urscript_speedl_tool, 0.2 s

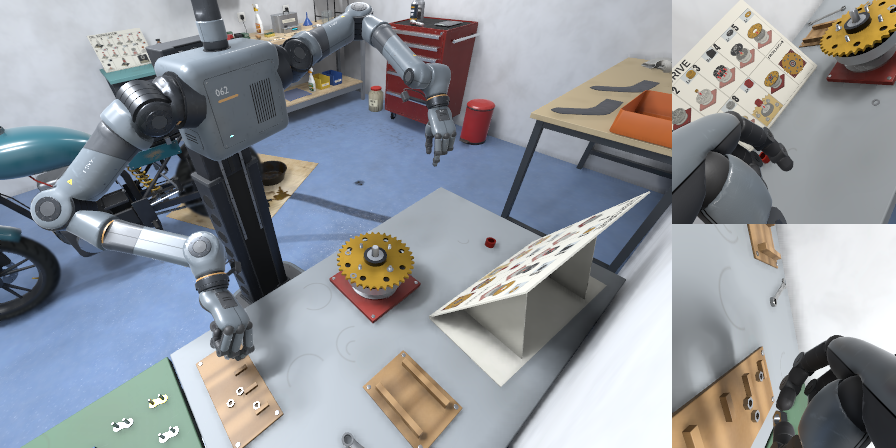R -256 600 296, -25 77 -58, 83 -14 -54, 2, tips 17 32 108, 25 58 109, 6 45 67, -13 41 60. L 270 484 855, 0 100 0, -18 0 98, 36, tips 17 -10 124, 27 -82 125, 6 -44 75, -13 -40 67. Base. Camera 668, -4 66 75, 100 6 0

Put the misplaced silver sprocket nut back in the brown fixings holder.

speedl(in_tool([-0.045, -0.072, 0.123, 0.15, -0.20, 0.54]), a=5) # right
rq_move(255) # right
set_thumb([0.000, 0.000, 0.000]) # right
set_index([0.000, 0.000, 0.000]) # right
set_middle([0.000, 0.000, 0.000]) # right
set_ring([0.000, 0.000, 0.000]) # right
speedl(in_tool([0.000, 0.000, 0.000, 0.00, 0.00, 0.00]), a=5) # left
rq_move(161) # left
set_thumb([0.000, 0.000, 0.000]) # left
set_index([0.000, 0.000, 0.000]) # left
set_middle([0.000, 0.000, 0.000]) # left
set_ring([0.000, 0.000, 0.000]) # left
set_base([0.000, 0.000, 0.00])
